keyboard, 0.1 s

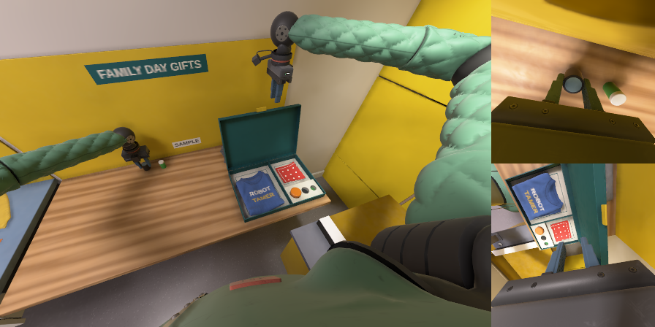R 119 313 630, 0 100 0, -31 0 95, 30. L -555 685 593, -2 100 5, 95 0 32, 35. Base. Head -18 48. Camera 724, 0 75 66, 100 0 0

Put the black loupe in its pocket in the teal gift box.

L> r9 s1 x6
